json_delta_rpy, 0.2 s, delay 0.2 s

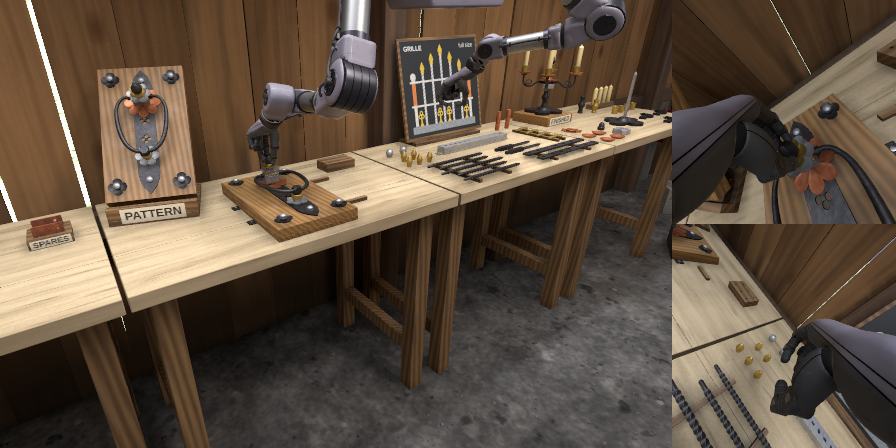R 229 -300 1032, 0 0 -100, 90 43 0, 14, tips 16 26 108, 23 66 110, 5 43 74, -11 40 66, -27 38 59. L 318 363 943, 2 1 -100, -100 -9 -3, 19, tips 16 -30 124, 22 -65 125, 5 -62 125, -11 -40 62, -27 -38 56. Base. Camera -871 847 1323, 77 -46 -43, -53 -85 -3

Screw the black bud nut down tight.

{"left": {"position": {"x": 0.2, "y": 0.2, "z": -0.4}, "rotation": {"roll": -0.4, "pitch": -0.2, "yaw": -4.6}, "grip": 0.04, "thumb": {"thumb_x": 0.3, "thumb_y": -1.5, "thumb_z": -1.5}, "index": {"index_x": 0.0, "index_y": 1.4, "index_z": -0.5}, "ring": {"ring_x": 0.0, "ring_y": -0.5, "ring_z": -1.3}, "little": {"little_x": 0.0, "little_y": -0.6, "little_z": -1.3}}}
